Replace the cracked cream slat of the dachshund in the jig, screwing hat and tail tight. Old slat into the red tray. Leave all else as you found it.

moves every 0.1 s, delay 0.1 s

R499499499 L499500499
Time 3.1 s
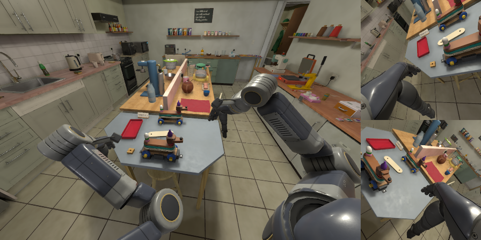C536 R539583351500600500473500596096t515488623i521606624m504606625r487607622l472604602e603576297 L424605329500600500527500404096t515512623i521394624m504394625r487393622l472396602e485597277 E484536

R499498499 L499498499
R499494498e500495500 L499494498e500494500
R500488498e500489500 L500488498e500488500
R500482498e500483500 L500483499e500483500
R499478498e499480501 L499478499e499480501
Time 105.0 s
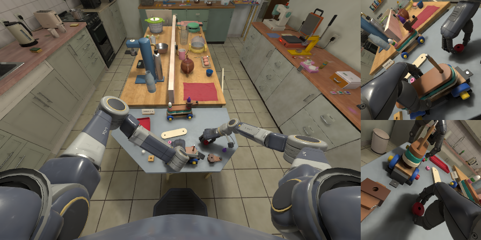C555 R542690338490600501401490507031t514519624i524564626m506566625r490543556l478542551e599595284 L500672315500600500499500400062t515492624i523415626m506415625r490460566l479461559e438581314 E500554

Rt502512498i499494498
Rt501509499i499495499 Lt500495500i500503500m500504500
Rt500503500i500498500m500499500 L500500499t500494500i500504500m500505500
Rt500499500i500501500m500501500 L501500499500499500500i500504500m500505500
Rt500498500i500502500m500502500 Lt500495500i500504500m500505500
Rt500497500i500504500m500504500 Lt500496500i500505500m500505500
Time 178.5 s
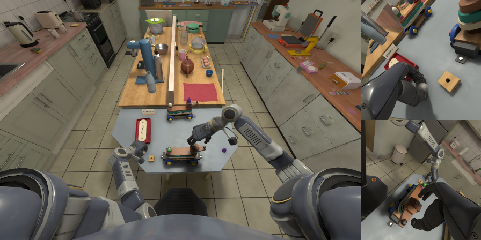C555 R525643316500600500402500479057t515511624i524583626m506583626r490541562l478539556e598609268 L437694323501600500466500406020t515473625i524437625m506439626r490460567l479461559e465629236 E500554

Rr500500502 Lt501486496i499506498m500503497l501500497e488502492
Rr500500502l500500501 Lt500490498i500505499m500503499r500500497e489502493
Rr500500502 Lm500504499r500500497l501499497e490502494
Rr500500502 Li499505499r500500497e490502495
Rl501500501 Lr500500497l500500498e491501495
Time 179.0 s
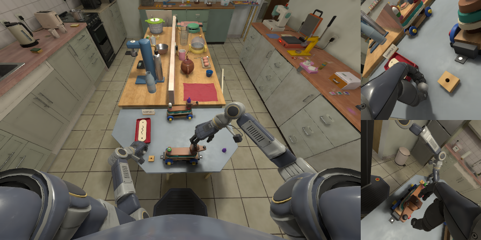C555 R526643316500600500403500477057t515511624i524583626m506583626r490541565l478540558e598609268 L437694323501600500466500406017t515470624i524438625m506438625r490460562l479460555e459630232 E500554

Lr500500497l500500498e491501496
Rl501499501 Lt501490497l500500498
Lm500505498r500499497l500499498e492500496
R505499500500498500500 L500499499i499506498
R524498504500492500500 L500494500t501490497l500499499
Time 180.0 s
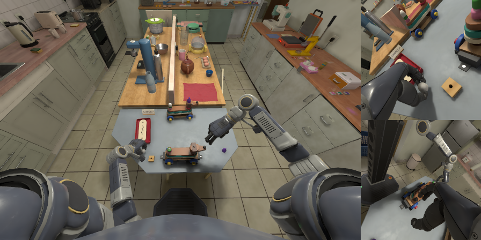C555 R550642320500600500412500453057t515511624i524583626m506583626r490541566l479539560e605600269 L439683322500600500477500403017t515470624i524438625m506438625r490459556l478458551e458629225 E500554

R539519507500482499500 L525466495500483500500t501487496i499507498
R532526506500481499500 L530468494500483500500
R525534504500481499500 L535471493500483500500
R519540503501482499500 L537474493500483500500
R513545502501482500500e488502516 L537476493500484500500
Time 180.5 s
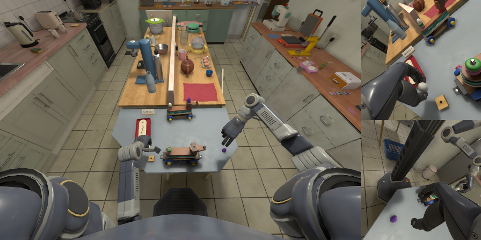C555 R569657324500600499433500426057t515511624i524583626m506583626r490541566l479539560e603598276 L455665320500600500508500400017t515470624i524438625m506438625r490457556l478458551e464624216 E500554

R508547501500483500500e485503518 L536479493500484500500e500500500
R503543500501486499500 L534482493500485499500e499503505
R500535500501489499500 L532484494500486499500e502503509
R499524499501492500500 L529487494500487500500
R499514499500495500500 L525491494500488500500
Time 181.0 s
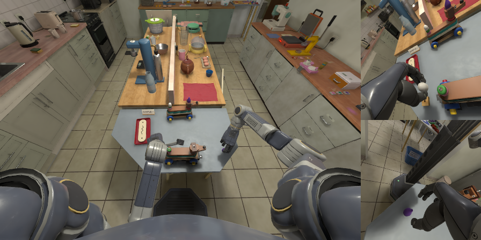C555 R572679325500600500455500411057t515511624i524583626m506583626r490541566l479539560e596600283 L475655316500600500536500407017t515470624i524438625m506438625r490457556l478458551e465625218 E500554

R499506499 L518496495500490500500
L511501497500493500500
hold
hold
L498500499500500499500
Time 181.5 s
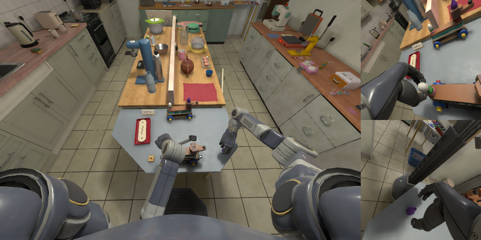C555 R572682325500600500457500410057t515511624i524583626m506583626r490541566l479539560e594601284 L482654315500600500548500412017t515470624i524438625m506438625r490457556l478458551e469624219 E500554

hold
L500500499
L500502498
L500505498
L500507499
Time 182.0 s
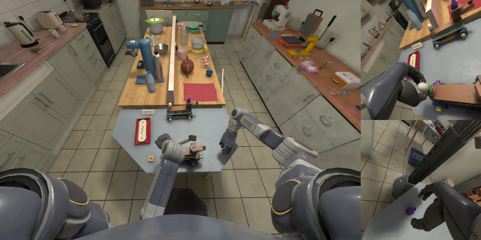C555 R572682325500600500457500410057t515511624i524583626m506583626r490541566l479539560e594601284 L482655315500600500548500412017t515470624i524438625m506438625r490457556l478458551e468624219 E500554

L499508499t502488497
L499507499
L499507499500505500500
L499505498499524500500
L499502498499543500500
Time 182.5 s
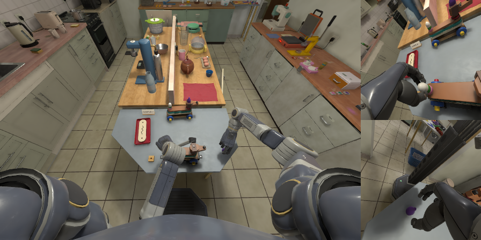C555 R572682325500600500457500410057t515511624i524583626m506583626r490541566l479539560e594601284 L482658315500600500541500409017t515470624i524439625m506439625r490457556l478458551e463625218 E500554

L499502498500550500500
L499502498500550499500
L499502498500551500500
R500499499 L499501499500552500500
L499501499500554500500
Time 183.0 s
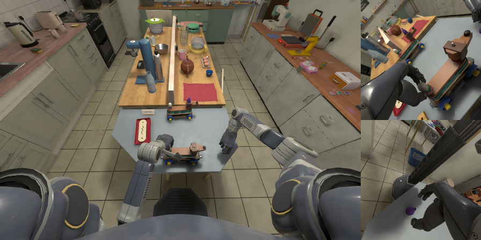C555 R572682325500600500457500410057t515511624i524583626m506583626r490541566l479539560e595601284 L482658315500600500452500412017t516470624i524438625m506439625r490457556l478458551e451629223 E500554

L499501498500555499500
L499501498500555499500
L499501498500556499500
L499501498500556500500e471497560
L499501498500556500500t499488496
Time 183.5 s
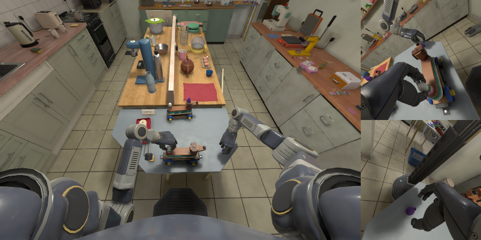C555 R572682325500600500457500410057t515511624i524583626m506583626r490541566l479539560e595601284 L482658315500600500400500496017t516470624i524438625m506439625r490457556l478458551e439632250 E500554

L498501498500555500500
L498501499499555500500
L499500499500556500500e485475558
L499500499500556500500e481466560
L499500499500555500500e483457561
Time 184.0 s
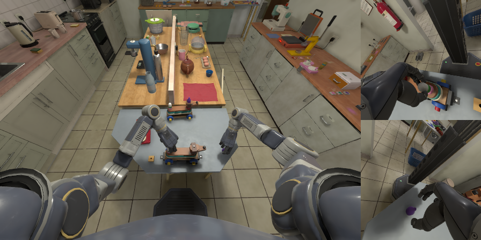C555 R572682324500600500457500410057t515511624i524583626m506583626r490541566l479539560e595601283 L482658315501600501446500584017t515470624i524439625m506439625r490457556l478458551e429620281 E500554

L499500499500554500500e492452558
L499500499500554500500e503448554
L499500499500554500500e513446548
L499500499500554500500e521445541
L499500499500554500500e527443535
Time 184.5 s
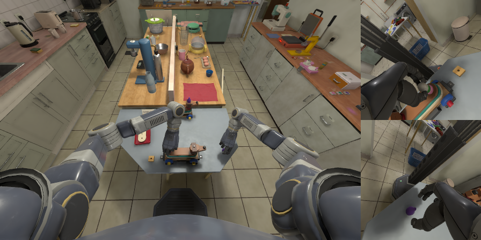C555 R572682324500600500457500410057t515511624i524583626m506583626r490541566l479539560e595601283 L482658314500600500544500590017t515470624i524438625m506439625r490457556l478458551e432592308 E500554

L499500499500538500500e521461521
L499500499500516500500
hold
hold
hold
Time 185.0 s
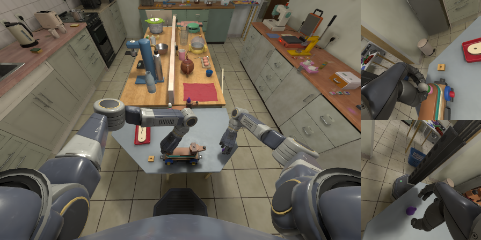C555 R572682324500600500457500410057t515511624i524583626m506583626r490541566l479539560e595601283 L482658314500600500579500561017t515470624i524439625m506439625r490457556l478458551e437582314 E500554

L499500499t501489498i499505499
L499500499500499500500t500495499i500502499m500502499
L499499499t500501500i500499500m500499500e501495502
L498498499500497499500t500502500i500498500m500498500e499490503
L498498499500478499500t500503500i500497500m500497500e493495501
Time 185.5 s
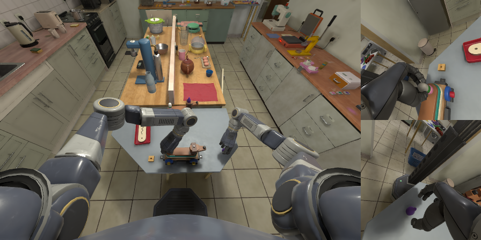C555 R572682324500600500457500410057t515511624i524583626m506583626r490541566l479539560e595601283 L482658314500600500578500563020t515472624i524437625m506437625r490457556l478458551e437580314 E500554

L499499499500457500500t500503500i500496500m500496500
L499499499500447500500t500505500i500494500m500493500r500501502l500501501e470513490
L499500498500445500500t500503500i500495500r500502506l501502505
L499500499500446500500r500501504l500502504
L499499498500446499500i500498500r500503504l501502504
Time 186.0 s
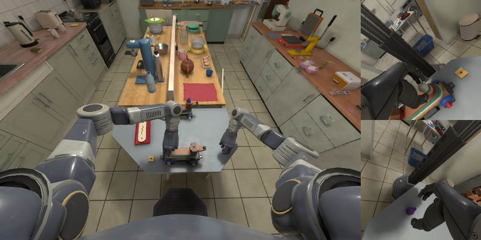C555 R572682324500600500457500410057t515511624i524583626m506583626r490541566l479539560e595601283 L482658314500600500495500600032t514477624i524431625m506430625r490459560l478460554e420586308 E500554

L499499499500446499500r500502504l500501504e457519468
L499500499500446500500
L500500499500446500500e461514461
L500500499500446500500r500500502l501500502
L499499499500446500500e469511457
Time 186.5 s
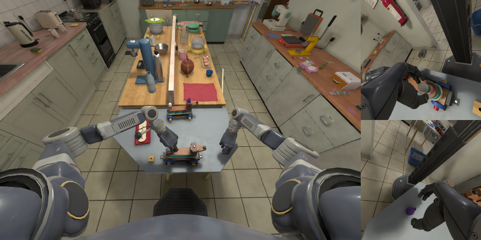C555 R572682324500600500457500410057t515511624i524583626m506583626r490541566l479539560e595601283 L482658315500600500412500547033t514477624i524429625m506430625r490461565l478461559e398595288 E500554

L499499499500446500500r500499501
L500500499500448500500r500499501
L501500498499451499500
L501499498500453499500e507531457
L500499499500454500500
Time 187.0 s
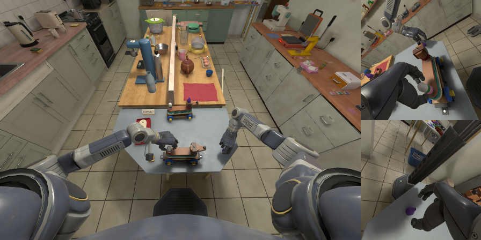C555 R572682324500600500457500410057t515511624i524583626m506583626r490541566l479539560e595601283 L482658314501600500411500455033t514477624i524429625m506430625r490460566l479461560e391605265 E500554

L499500500500454501500
L499501500500451501500
L499500500500448501500
L499500500499447501500e553529483
L498501500499448501500
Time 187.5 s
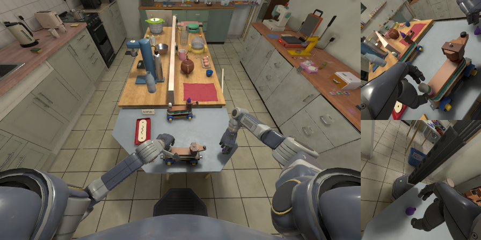C555 R572682325500600500457500410057t515511624i524583626m506583626r490541566l479539560e595601284 L482657315502600500484500401033t514477624i524429625m506430625r490460566l479461560e414626245 E500554

L498501499499447502500
L498502497499451502500
L499502495499470502500
hold
L498502497499499501500
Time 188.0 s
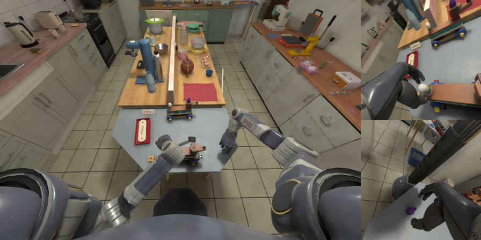C555 R572682325500600500457500410057t515511624i524583626m506583626r490541566l479539560e594601284 L482657315501600501548500412033t514477624i524429625m506430625r490460566l479461560e439632240 E500554

hold
hold
hold
hold
L500501499
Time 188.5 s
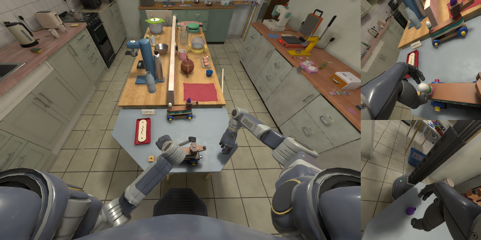C555 R572682325500600500457500410057t515511624i524583626m506583626r490541566l479539560e595601284 L482658315500600500548500412033t514477624i524429625m506430625r490460566l479461560e440632240 E500554

hold
hold
hold
Lt501496500i500504500m500505500
L499499499
Lt500496500i500504500
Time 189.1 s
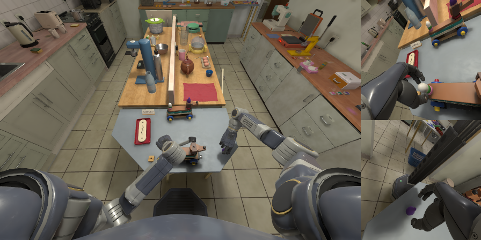C555 R572682325500600500457500410057t515511624i524583626m506583626r490541566l479539560e595601284 L482658315500600500548500412027t515474624i524432625m506433625r490460566l479461560e440632240 E500554

Lt500496500i500504500m500505500
Li500504500
Lt500501500i500504500m500505500
Li500504500m500505500
Li500504500m500499500
Li500505500m500499500
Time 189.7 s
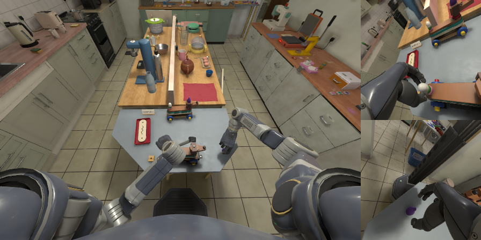C555 R572682325500600500457500410057t515511624i524583626m506583626r490541566l479539560e595601284 L482658315500600500548500412021t515474624i524439625m506439626r490460566l479461560e440632240 E500554

L499500498500504500500t500498500i499500500m500502499
L499500498500523500500t501493499i499502499m500505499r500500499l500500499
L500500499500543500500t501491498i499503498m500506498r500500497l500500497
L499500499500553499500t500493499
L499500498500555499500t500492498i499504499r500500497l501500497
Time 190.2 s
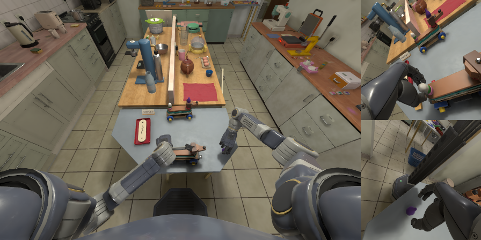C555 R572682325500600500457500410057t515511624i524583626m506583626r490541566l479539560e595601284 L482658315500600500495500400018t516472624i524439625m506440625r490460564l479461557e416626247 E500554

L500500497500554499500t500491498i499505499m500505498r500500497l501499497
L500500497500552499500t499489497i499507498m499506498r500500497
L499500498500548499500t499488497m499507498r500500497l500500498
L499500499500543500500t500487497i499507498m499507497r500500497l500500498e468447548
L499500500500540500500l500500498
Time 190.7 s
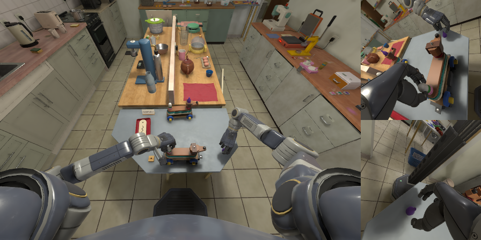C555 R572682324500600500457500410057t515511624i524583626m506583626r490541566l479539560e595601284 L482658314499600500417499445017t515471624i524439625m506440625r490460559l479460554e389601268 E500554

L498500500500538499500m500508497r500499498l500499498
L498500501500537499500e501463538
L498500501500538500500
L499500499500542500500r499499499l500499499
L499500498500545499500
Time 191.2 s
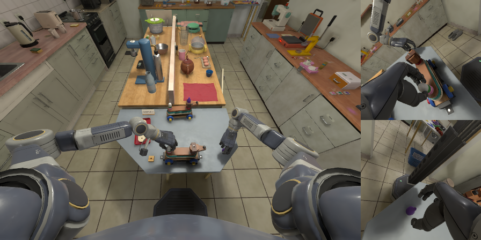C555 R572682324500600500457500410057t515511624i524583626m506583626r490541566l479539560e595601283 L482658315499600500401499515017t515471624i524439625m506439626r490459557l479459552e391585288 E500554

L499500498500549499500e530503530
L499500499500553500500t500488496r500499499
L499500499500555500500t500490497m500508497e543493537
L499500499500555500500t500491498i499506498m500507497r500499499
L498500499501554500500t500492498i499505498r500499499e548488531
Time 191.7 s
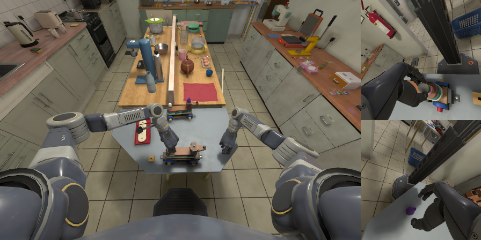C555 R572682324500600500457500410057t515511624i524583626m506583626r490541566l479539560e595601283 L482658314501600500459500591017t515472624i524439625m506440626r490458556l478459551e411584305 E500554

L498500499501554500500m500506497
L498500499500555501500t500489497m500507497e546488520
L499500499500555501500t500491498i499503499m500505498
L499500499501554500500e538486512
L499500499500551500500
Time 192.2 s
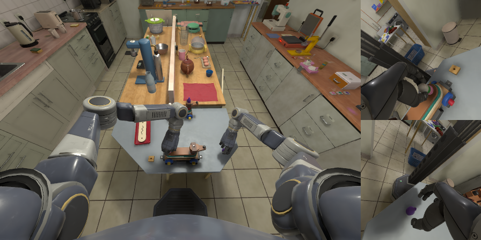C555 R572682324500600500457500410057t515511624i524583626m506583626r490541566l479539560e595601283 L482658314500600500557500582018t514472624i524439625m506440625r490457556l478459551e434577315 E500554

L499499499500533500500t500490497i499505499m500506497
L499499499500512500500t500488497m500507497
L499500499t500490497
Lt500492498i499504499m499506498
Lt500493498i500503499m499505498
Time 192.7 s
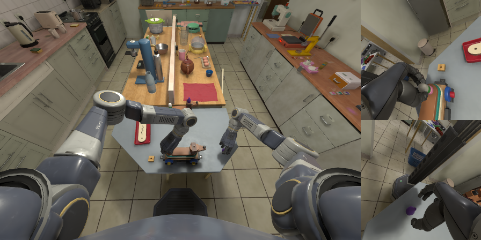C555 R572682324500600500457500410057t515511624i524583626m506583626r490541566l479539560e595601283 L482658314500600500579500562018t514472624i524439625m506440625r490457556l478459551e439575316 E500554

Lt500497499i500501499m500502499
Lt500501500i500499500m501499500
Lt500502500i500498500m501498500
L499499499500498499500t500503500i500497500m500497500
L499500499500480499500t500504500i500496500m500496500e490504498
L499500498500458500500t500504500i500492500m500491499r500501502l501502502
L499500499500448500500t501502500m500493500r500502506l500502505e471512492
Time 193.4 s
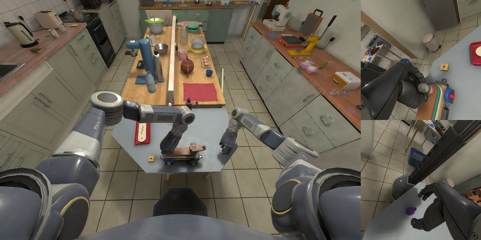C555 R572682324500600500457500410057t515511624i524583626m506583626r490541566l479539560e594601283 L482658314500600500556500583028t514477624i524434625m507434625r490457556l478459551e434578315 E500554

L499499499500446500500r500501505l500502505
L499499499500445500500r500501503e459512484
L499499498500446500500r500500502
L499499498500446499500r500500502l501500502e454512474
L500500499500446499500t500499500r500500502
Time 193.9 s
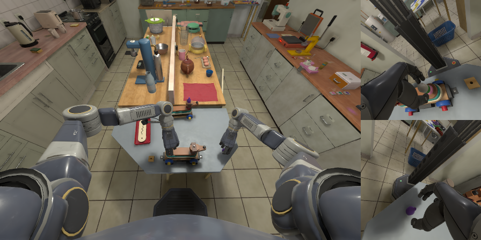C555 R572682324500600500457500410057t515511624i524583626m506583626r490541566l479539560e595601283 L482658314500600500457500590034t515478624i524429625m507429625r490459562l478461557e411584305 E500554

L499500499500446500500r500500502e458509466
L499499499500446500500r500500502l500500502
L500499499500449500500r500500502e467501467
L500500499500453500500
L500500499500456500500r500501501e481502475
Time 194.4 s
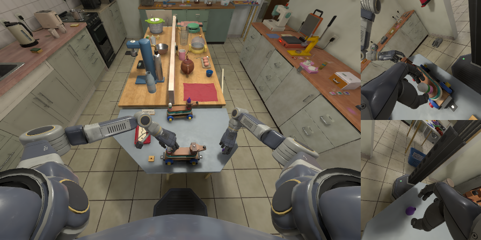C555 R572682324500600500457500410057t515511624i524583626m506583626r490541566l479539560e595601283 L482659315499600500401499515033t515477624i524429625m507429625r490459565l479461559e391586287 E500554

L500499499500460499500e487513472
L500499498500462499500
L500500498500462500500e501536463
L501500499500460500500
L500500501500459501500
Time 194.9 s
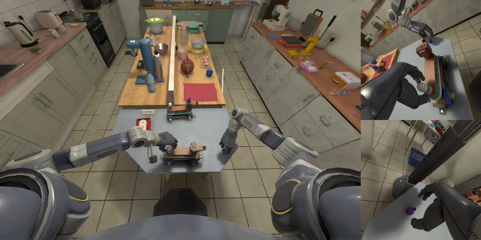C555 R572682324500600500457500410057t515511624i524583626m506583626r490541566l479539560e595601283 L482658314501600499417500444033t515477624i524429625m507429625r490460566l479461559e389602267 E500554

L499500501500455501500
L499500500500450501500
L499500500500447501500e554541473
L499500500500446501500
L498501499500448501500
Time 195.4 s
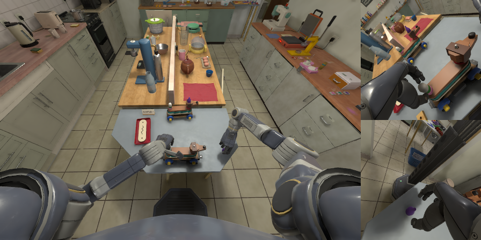C555 R572682325500600500457500410057t515511624i524583626m506583626r490541566l479539560e595601284 L482658316502600500497500400033t515477624i524429625m507429625r490460566l479461559e415626249 E500554

L498501499499451501500
L499501497499463502500
L500502495499482502500
hold
L497502498
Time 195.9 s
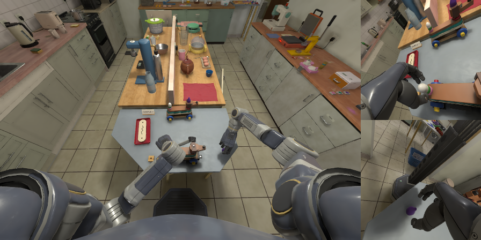C555 R572682325500600500457500410057t515511624i524583626m506583626r490541566l479539560e594601284 L482658315501600501548500412033t515477624i524429625m507429625r490460566l479461559e439632241 E500554

hold
hold
Lt500496500i500504500m500505500
L500500498499500500500
Li500505500m500506500
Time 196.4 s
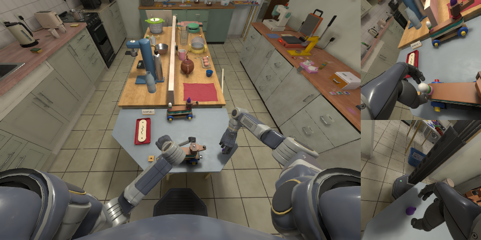C555 R572682325500600500457500410057t515511624i524583626m506583626r490541566l479539560e595601284 L482658315500600500548500412027t515474624i524432625m507433626r490460566l479461559e439632241 E500554

L499500499t500497500i500505500m500506500
Lt500497500i500505500m500506500
Lt500497500i500505500m500506499
Lt500502500i500505500m500501499
Lt500497500i499501500m500502499
Lt501491498i499503499m499504498r500499498l500500498
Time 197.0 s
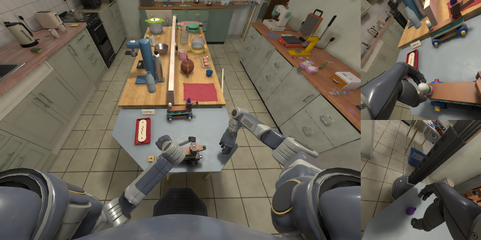C555 R572682325500600500457500410057t515511624i524583626m506583626r490541566l479539560e595601284 L482658315500600499548499412021t515474624i524438626m507438625r490460566l479461559e439632240 E500554

L500499499500504500500t501488497m499505498r500500497l501500497
L500499499501522500500t501490497i499504498e461495514
L499500499501542500500t501490497i499505498m500506498r500500497l501499497
L498500499500551500500t500490498i499506498m500507498r500500497e423474525
L499499499499554500500t500488497i499507498l500499498e435470517
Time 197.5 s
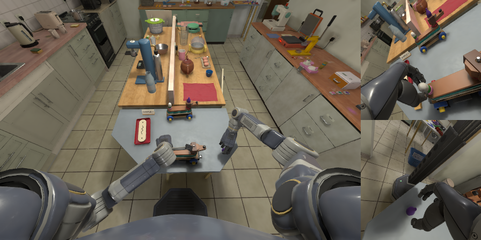C555 R572682325500600500457500410057t515511624i524583626m506583626r490541566l479539560e595601284 L482659315499600500498500400018t516471624i524438625m506440625r490460561l479460555e415626249 E500554

L499500498499554499500t499486497r500500497l500500498
L499500498500553499500t499486496i499508498m500507497l500500498e446457530
L499500498500548499500r500499497l500499498
L499500499500543499500t498487496l500499498
L499500499500541499500
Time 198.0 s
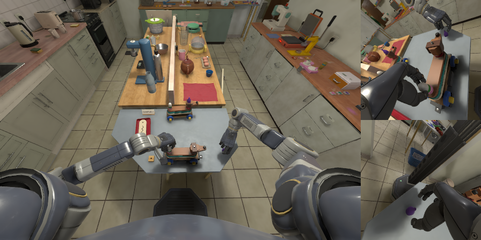C555 R572682324500600500457500410057t515511624i524583626m506583626r490541566l479539560e595601284 L482658314499600499418499443017t516470624i524438625m506439625r491459558l479459552e390602268 E500554

L499500500500539499500r499499499l500499499
L499500500500538500500e502461541
L499500500500538500500
L499500500500541499500r500499499
L499500499500545499500
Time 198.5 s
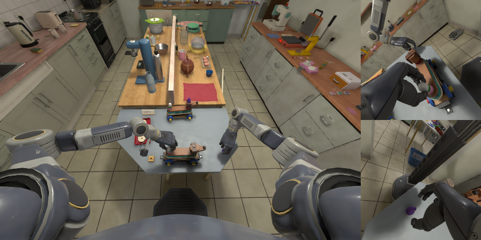C555 R572682324500600500457500410057t515511624i524583626m506583626r490541566l479539560e595601283 L482659314499600500401499513017t515470624i524438625m506439625r490458557l478458551e391585287 E500554

L499500499500549499500
L499500499500553500500e537497536
L499500499500555500500
L499500499500555500500e546490535
L498500499500554500500
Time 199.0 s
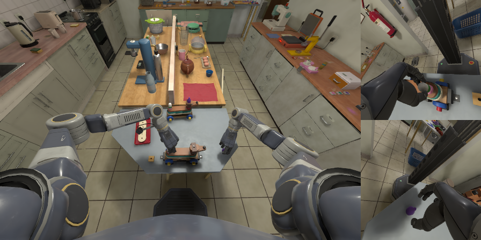C555 R572682324500600500457500410057t515511624i524583626m506583626r490541566l479539560e595601283 L482659314500600500457500590017t515470624i524438625m506439626r490458556l478458551e411584305 E500554

L498500499500554500500t500489497i499507498e548488526
L498500499500555500500t500492498i499506498m500506498r500499499e548482523
L498500500501555500500i499505498
L498500500501554500500e539485512
L498500499500552500500
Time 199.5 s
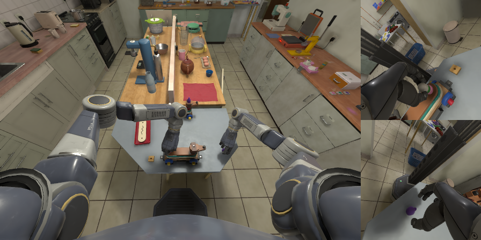C555 R572682324500600500457500410057t515511624i524583626m506583626r490541566l479539560e595601283 L482659314500600500556500583017t514471624i524439625m506439626r490457556l478458551e434576315 E500554

L499500499500536500500
L499500499500514500500
hold
hold
Li499504499
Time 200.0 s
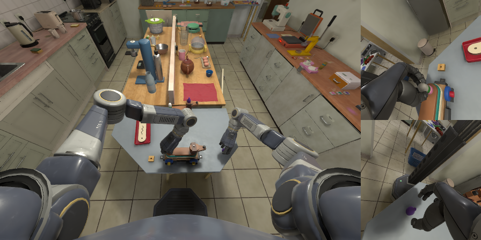C555 R572682324500600500457500410057t515511624i524583626m506583626r490541566l479539560e595601283 L482659315500600499579500561018t514471624i524439625m506439626r490457556l478458551e440574316 E500554

Lt500496499i500502499m500502499
Lt500501500i500499500m500499500
L499500499500496500500t500502500i500498500m500498500
L499500499500477500500t500503500i500497500m500497500e490504498
L499500499500457500500t500504500i500496500m500496500
L499500499500447500500t500504500i500494500m500492500r500501502l500501501e468511492
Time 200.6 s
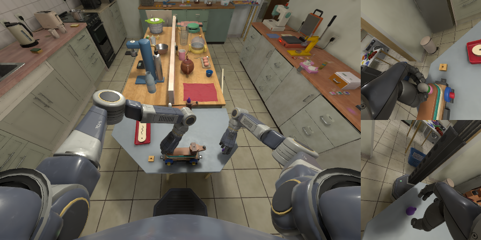C555 R572682324500600500457500410057t515511624i524583626m506583626r490541566l479539560e594601283 L482659315500600500562500578024t514474624i524436625m506436626r490457556l478458551e434577315 E500554

L499500498500445500500m500493499r500502506l500501503
L499499499500446500500m500496499r500501504l500501503e457511484
L499499498500446500500t501500500i500498500m500499500r500503504l501502506
L500499499501446500500r500502504e453509475
L500499499500446500500l500500503
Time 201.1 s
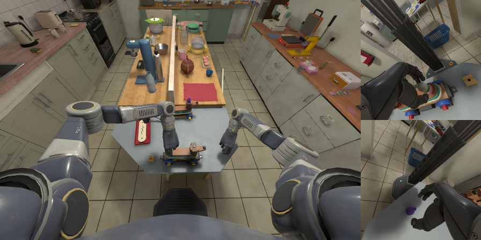C555 R572682324500600500457500410057t515511624i524583626m506583626r490541566l479539560e595601283 L482659314500600500465500594033t515477624i524430625m506429625r490460561l478461556e411582305 E500554

L499499499500446500500l500500502e456506467
L499500499500447500500r500500502
L499500499500450500500e467498470
L500500499501454500500
L500499499501458500500r500499501
